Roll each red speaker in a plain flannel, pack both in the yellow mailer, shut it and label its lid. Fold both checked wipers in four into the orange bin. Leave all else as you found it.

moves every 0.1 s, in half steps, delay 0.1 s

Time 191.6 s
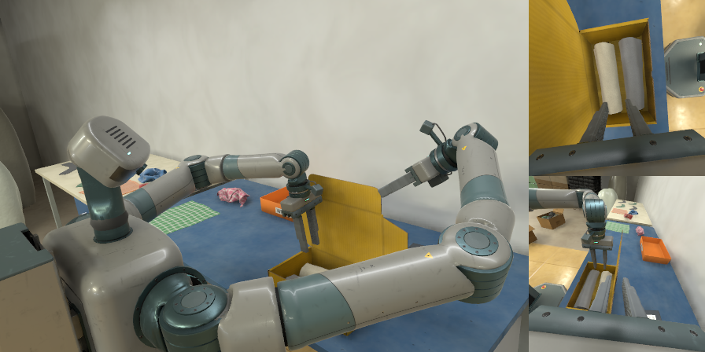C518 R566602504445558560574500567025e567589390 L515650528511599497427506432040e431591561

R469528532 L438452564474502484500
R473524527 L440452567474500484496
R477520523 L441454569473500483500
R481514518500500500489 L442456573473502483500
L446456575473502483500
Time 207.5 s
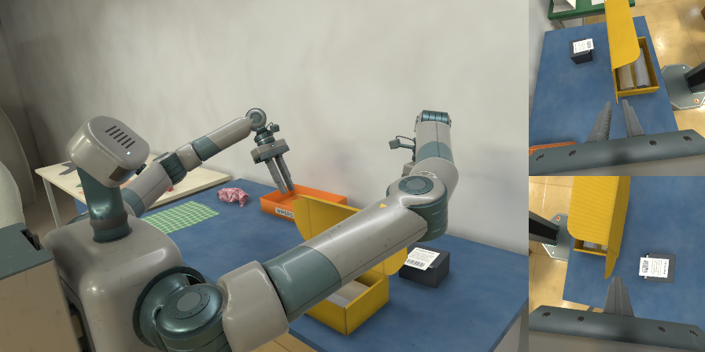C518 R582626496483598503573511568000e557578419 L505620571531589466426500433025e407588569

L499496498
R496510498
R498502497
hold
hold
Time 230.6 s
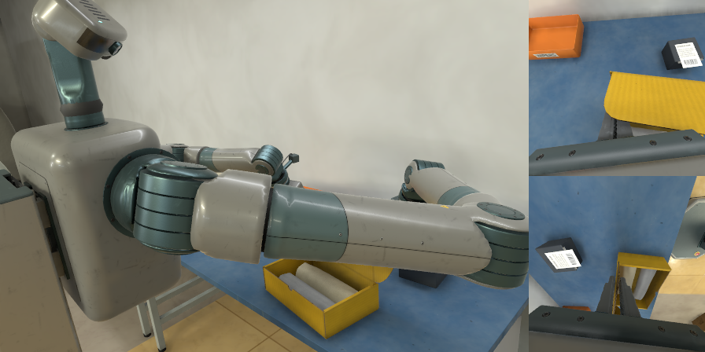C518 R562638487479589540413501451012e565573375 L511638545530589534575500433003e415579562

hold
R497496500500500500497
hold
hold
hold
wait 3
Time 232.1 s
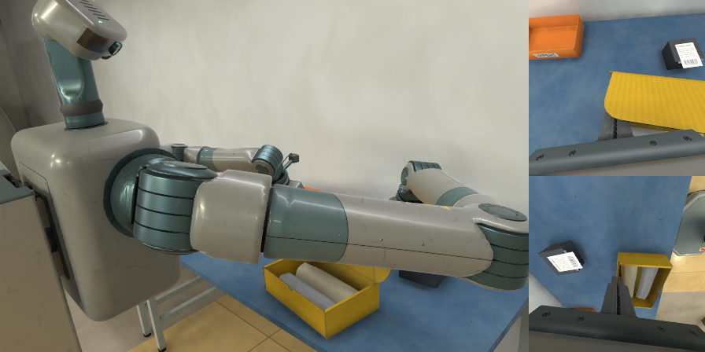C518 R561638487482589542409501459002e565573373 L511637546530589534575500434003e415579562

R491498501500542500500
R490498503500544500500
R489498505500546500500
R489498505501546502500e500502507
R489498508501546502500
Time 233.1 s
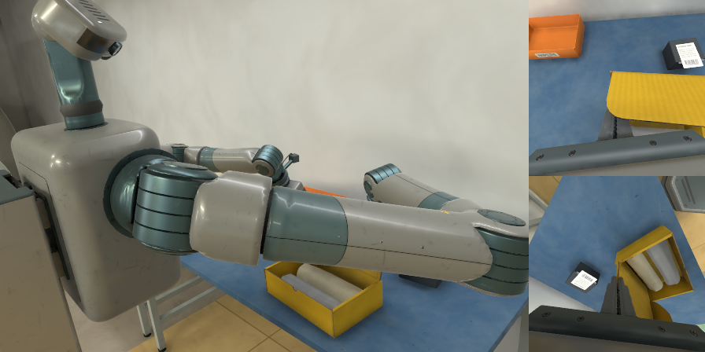C518 R558638488509589545402501517003e565575374 L511637546530589534575500434003e415579562

R489498515500544503500
R488498518500544503500
R490498520498546501500
R490498520500544500500
R490498520500544500500
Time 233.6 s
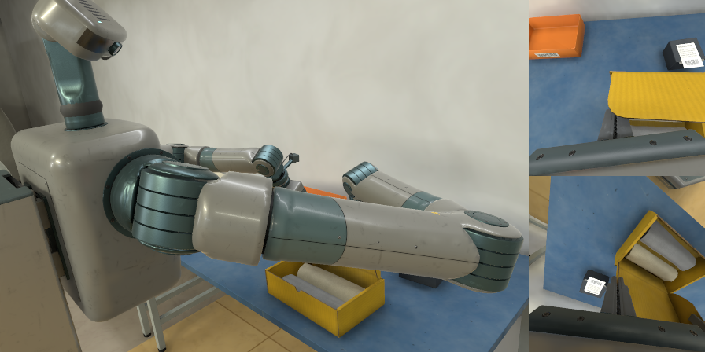C518 R556638491522589541412500547002e563579382 L511637546530589534575500434003e416579562

R491498521500544500500e490510566
R492498523500542500500e489510567
R493498522498540501500
R494498519500534500500
R493498515500526500500
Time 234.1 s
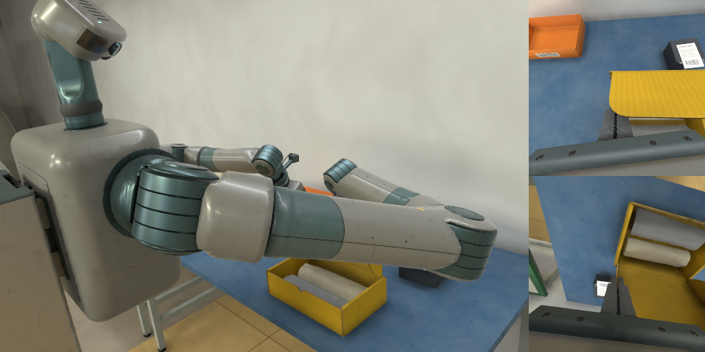C518 R555638495533589532430500572002e561581394 L511637546530589534575500434003e416579562

R495498511500518500500
R496498508
R496498505500504500500
hold
hold
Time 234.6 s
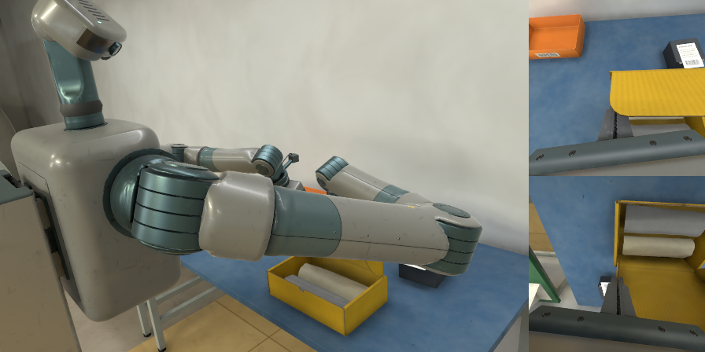C518 R555638497537589527441500581002e559583400 L511637546530589534575500434003e415579562

hold
R493498497503498498500 L497500492502502496500
R489500495505498494500 L495502489505502494500
R486504490509498489500 L490504485511502487500
R482506488512498486500 L486508483514502485500
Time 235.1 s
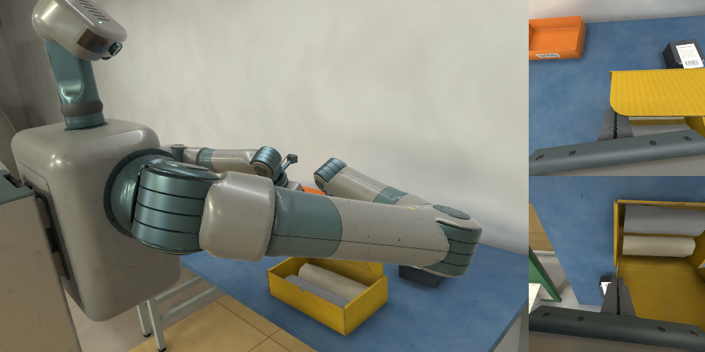C518 R554638497539588528442500581002e559583399 L510638546531588536575500434003e415580563

R478510483516498481500 L481510480516502481500
R476514483519498479500 L479514478519502479500
R473516480521498475500 L478516476521502475500
R473520480523498474500 L477520475525502473500e474542491
R472522478522498472500 L477522475525502473500
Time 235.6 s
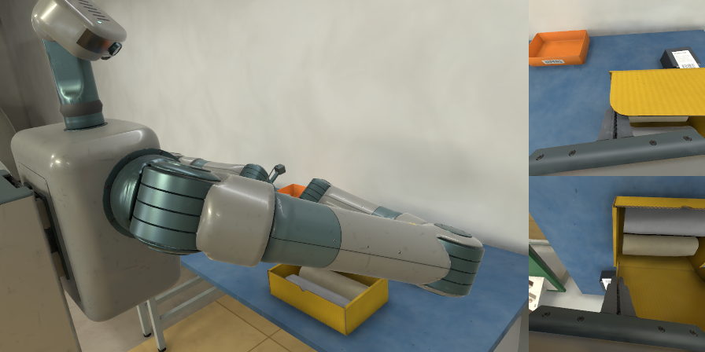C518 R551641494550577538442498581002e558589394 L507641542543578546575498434003e410586562

R471524479524498471500e482548471 L474524474525502473500
R473526480524496471500 L477526475525502473500
R473530480525496473500 L477526475525502473500
R474530481523498474500 L479528478525502473500
R476532483523498474500 L479530478525502473500
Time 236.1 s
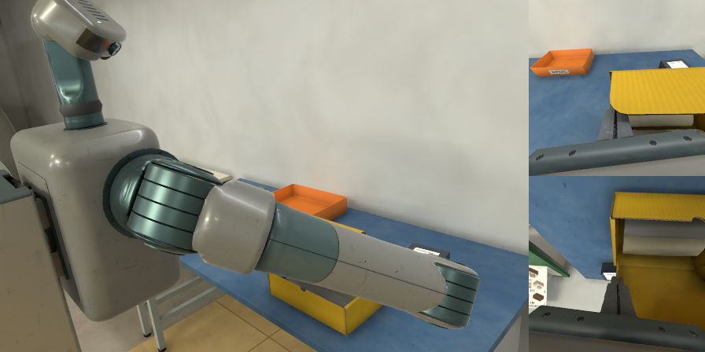C518 R546646490564558551441495580003e554599388 L502646538556559558574495433003e405596559

R477534485523498474500e468554479 L482532478525502473500e485554472
R477536485523498474500e469550480 L483532480525500473500
R481536487521498475500 L484532482524500475500
R482534488520498476500 L488530484523500477500
R484532492518498477500 L491528487520502481500
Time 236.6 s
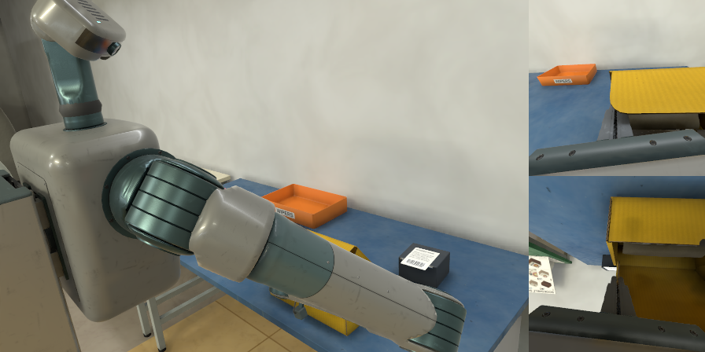C518 R543652487573536559440492579003e548610384 L499652535565536567573493432003e401607553

R486530490516498481500 L492526489517502483500
R487526492513498484500 L493520490514502485500
R488520494509496489500 L496514491510502490500
R490514497 L497508492505502494500
R492508499500498497500
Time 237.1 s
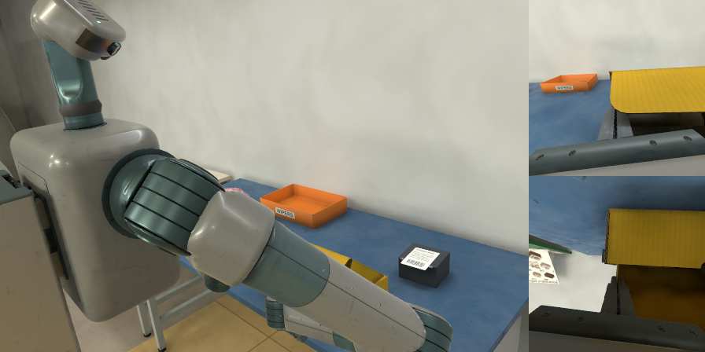C518 R542657486576520562438491578002e542618382 L497657534569520570572492431003e399615548

hold
hold
hold
R493504497497498500510 L501498494501502502490
hold
hold
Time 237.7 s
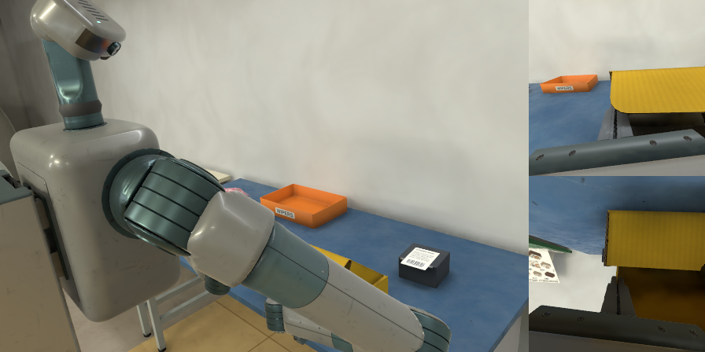C518 R542657486576519562439491578004e541619382 L497657534569519570572491431003e399616547

hold
R499500498500498500513 L499498496500500500510
hold
hold
hold
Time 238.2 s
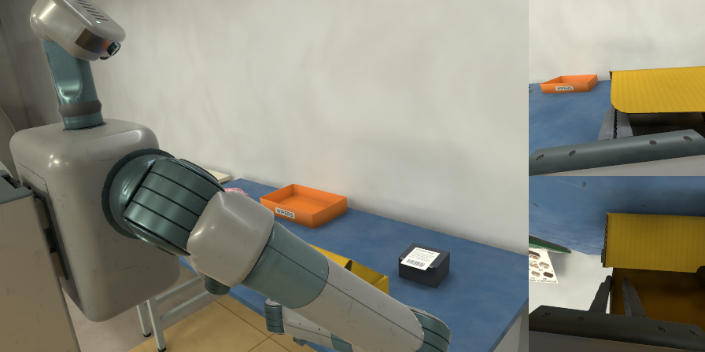C518 R541658485575519563438492578026e541619381 L497657533569519570572492431003e399616547

hold
hold
L499498498500500500513
hold
hold
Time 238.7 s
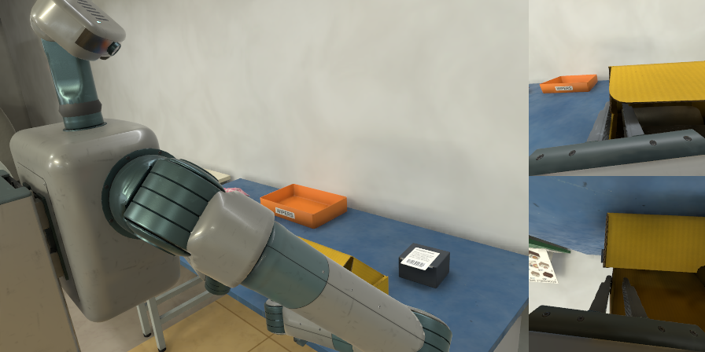C518 R541658485575519563437492578026e541618381 L497657533569519570572492431026e399616547

hold
hold
hold
R502498499 L498498501
hold
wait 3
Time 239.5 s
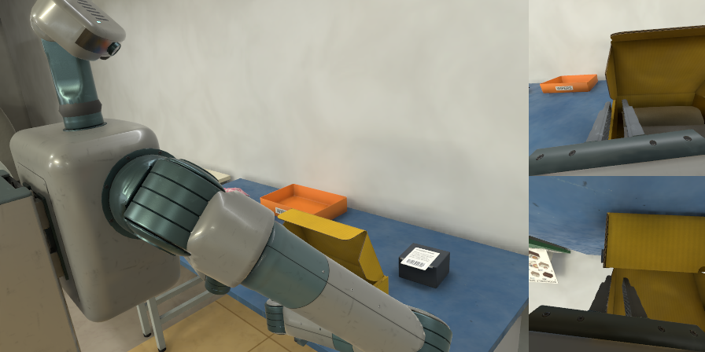C518 R541658485575519563437492578026e542618381 L497657533569520570572492431026e399616547

R504498495493494497506 L494500502509508509506e499484513
R509498491485486493510 L490500503514514517510
R512496489477478489500e538452478 L486496508517522524500
R513492491475476489500e544442476 L488492511517524527500
R514484492471478494500 L492484516511522529500
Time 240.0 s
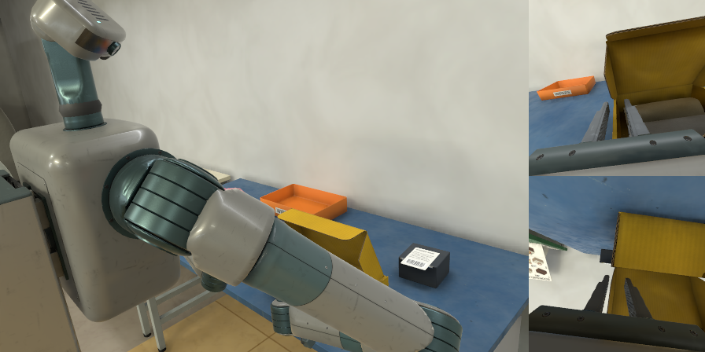C518 R543658484571521567432500573036e544615379 L496657534572521566567503425036e398613550

R515476497471482504500 L498476514502518530500
R514466502472488515500 L503468515489512530500
R515462507470494524497 L509460513479506532500e507422544
R514458512472498530497 L514458512473502531500e516416543
R515458514470500531495 L516456513472500532494
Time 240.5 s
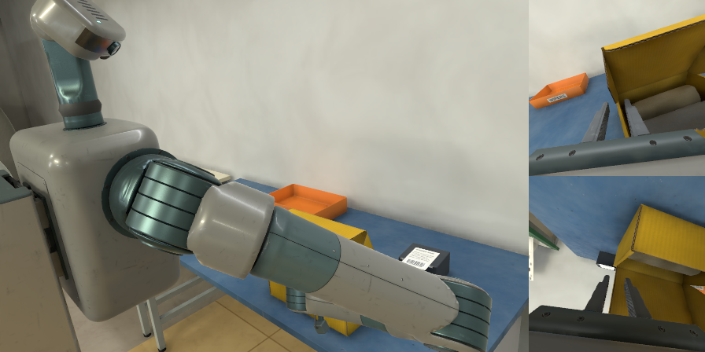C518 R546653485563539568424510565033e553602376 L496652537573539557557513419036e395600559

R513460515473500531500e539420524 L515462514472500530500
R512466514477500526494e533426523 L515466511477500526494
R509474509482500520500 L509476509482500520500
R505482507488500514500 L506482505488500514500
L501490502
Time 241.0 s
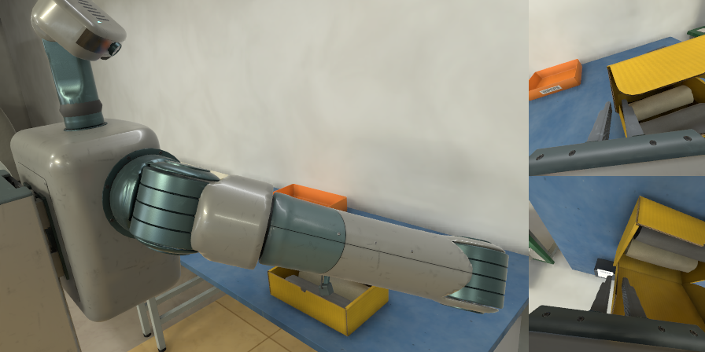C518 R549646488554560559423507563024e560587380 L499646540564560548555509417025e398585565

hold
hold
R499498498500500500493 L499498498500500500493
hold
R499498498500500500495 L499498498500500500495
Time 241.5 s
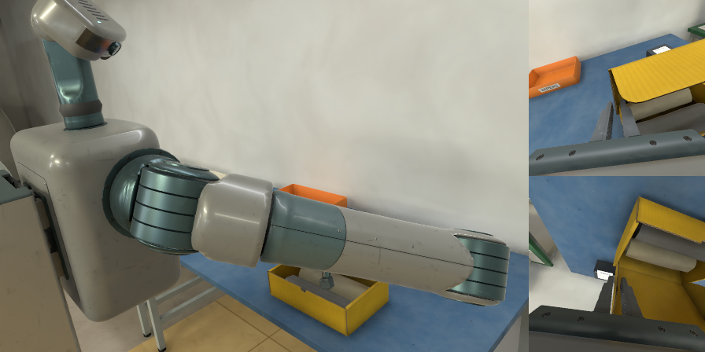C518 R549645488552562558423506563017e561585381 L500645540562563547555508417018e399582566

hold
R499498498500500500496 L499498498500500500496
hold
R499498498500500500497 L499498498500500500497
hold
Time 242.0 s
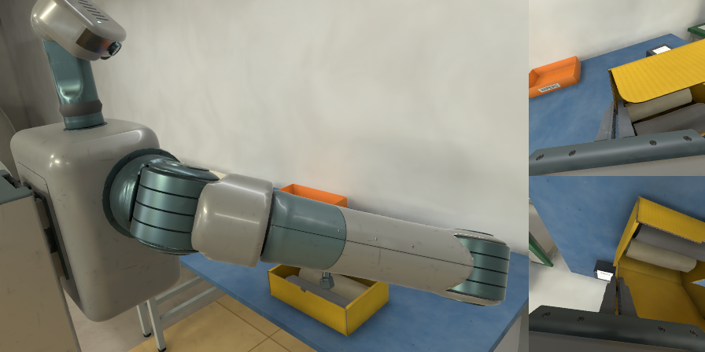C518 R549645488552563558423506563003e561585381 L500645540562563547555508417003e399582566

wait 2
L499498498500502500497
R497498500500498500504 L499498498500500500500
R494498502503504500500 L501498494498492497500
R492498503505510504500 L503500490495480493504
R489500505509520506500 L507502485493472490500
R485502506513526505500 L507502483494468487500
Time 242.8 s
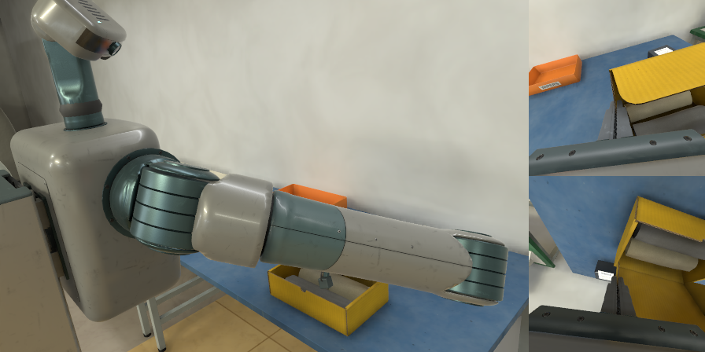C518 R549645488554562557425505565002e561586382 L500645540561563548558506419003e400584565

R482506506517526503500 L504506482496472483500e538546471
R480510502519524499500 L502510482501476480500e531548471
R480516497520514491500 L494518482508484477500e517548473
R480522492523508484500 L490524483515492477500e505554472
R481528487524502478500 L486528483521498475500e494558470
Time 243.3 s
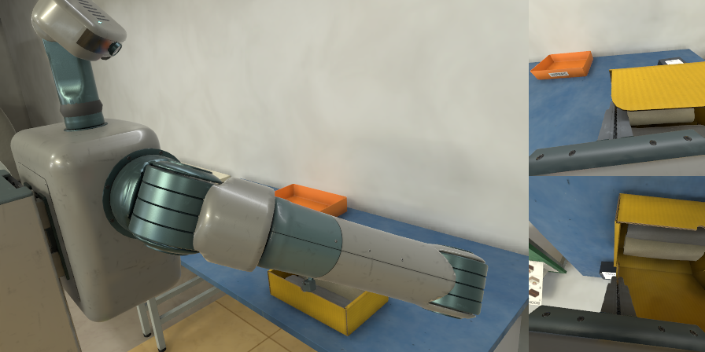C518 R547647489563556553437497577002e556596387 L501647537558557559573496432003e406593560

R481532487526500474500 L484532484524500475500e491558470
R481534487525498473500 L484534484526500474500e493558466
R484536487525498473500 L485534486526500474500e494556465
R485534489524498475500 L488532486523500477500e498550467
R486532490521498478500 L491530487521500478500
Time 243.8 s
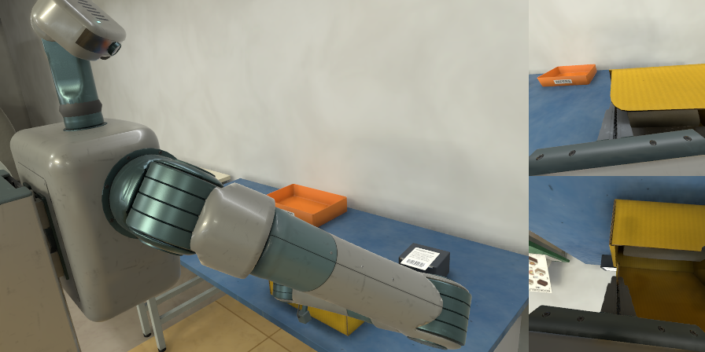C518 R544653487571535561437495577003e550607385 L498653534566535567573494432003e404605553

R487526492517500483500 L493524490517500483500
R488522494512500486500 L494518492514500488500
R492514496509498491500 L497512495509500491500
R492510496e495506503
hold
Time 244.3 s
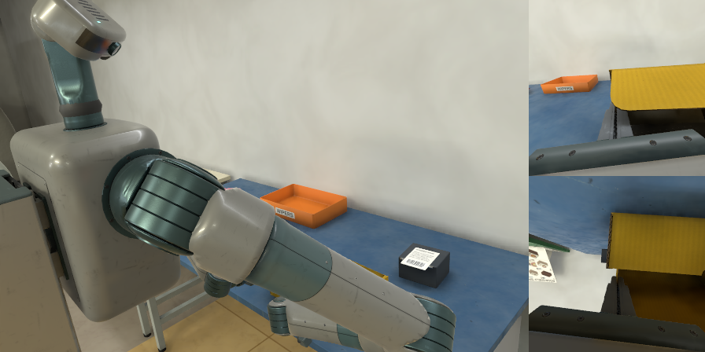C518 R542658485575518564436493577002e544615384 L497659533569518570572493431003e404613548

hold
L500498497501500502500
hold
hold
R498502497496494498500 L499498498503504505500
R499502496494490495500 L497498502507506507500
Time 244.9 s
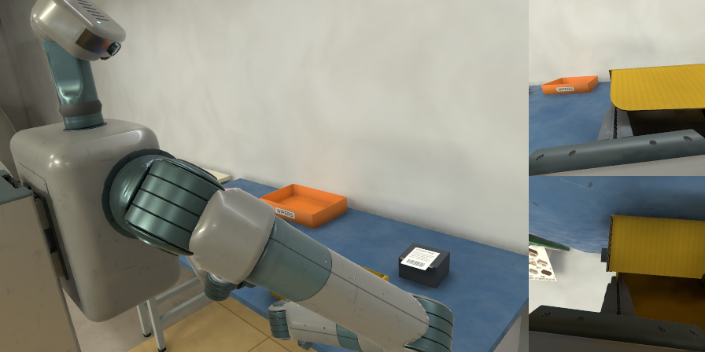C518 R542659485575516564436493576002e544615384 L496659533569516570572493431003e404614548

R503502493490488493500 L495498503510510510500
R503502493490488493500 L495498503511510512515
R501502494493490493500
hold
hold
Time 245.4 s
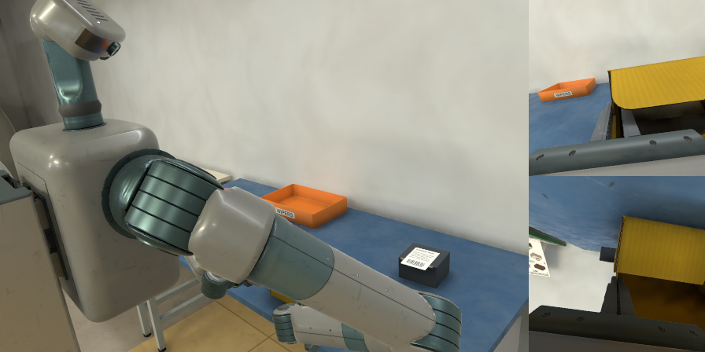C518 R543659484572516568431501572002e546612382 L496659533572517567568501427018e403611550

L494498499
L478496483e499502498
L460494465e479518491
L440490447e453540479
L431484441501500502500e431552473
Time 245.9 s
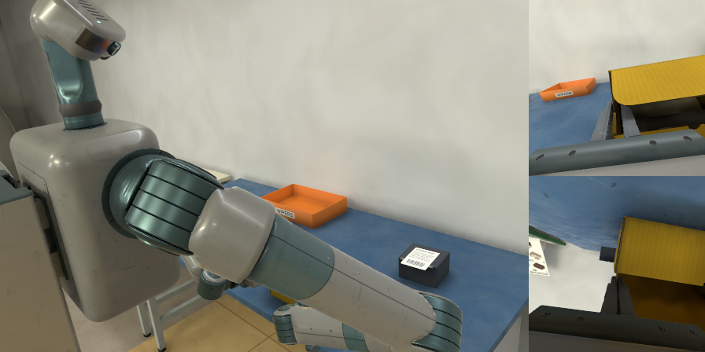C518 R543659484572516568431502572002e546612382 L493659530572517567568501427018e402612550

L437482459500502507500e435532488
L448482485500504517503
L454482518498506528500
L457482536495508538500
L466478534496512542500e469424559
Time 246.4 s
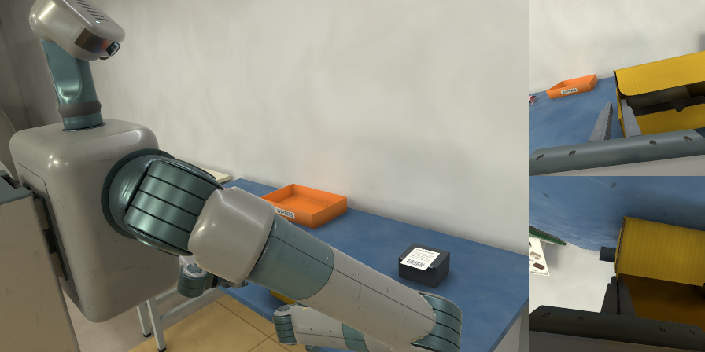C518 R543659484572516568431502572002e546612382 L481656526571525566566508425021e390616548

L479472522499514543506e487424554
L490464510500518542500e506422547
L498458504501518543505
L500450503501520543500
L502448503501520543505
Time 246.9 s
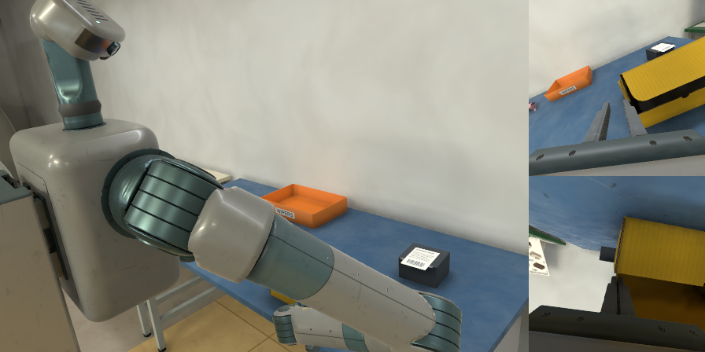C518 R543659484572516568431502572002e546612382 L478650530567547558553524419032e387601559

L503446505501520543500
L503446505501518543506
L503448505501518543500e538406532
L503452505501520543505
R497500500500498503500 L505458504500522542500
